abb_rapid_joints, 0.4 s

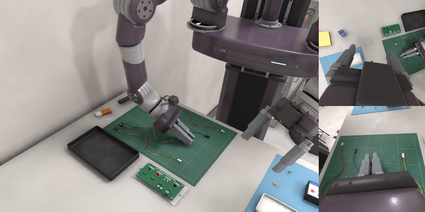R joints 23 64 36 90 -108 -51 169, 315 -121 822, -3 81 -58, 100 3 -1, 9. L joints -1 18 41 113 -50 -33 17, 437 92 984, 45 -42 -79, -61 -79 7, 94. Torso joints 795. Camera 924 55 1412, -73 -34 -59, -45 89 3
T_ROB_R: MoveAbsJ [23.5,64.4,35.5,89.6,-108.4,-50.7,169.4], vmax, fine, tool0;
T_ROB_R: g_MoveTo 9.4;
T_ROB_L: MoveAbsJ [-0.6,17.7,40.8,113.4,-50.4,-32.7,16.7], vmax, fine, tool0;
T_ROB_L: g_MoveTo 94.0;
Set_torso [795.2];

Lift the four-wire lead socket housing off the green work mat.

T_ROB_R: MoveAbsJ [21.9,61.1,36.6,92.1,-105.7,-47.9,168.2], vmax, fine, tool0;
T_ROB_R: g_MoveTo 5.8;
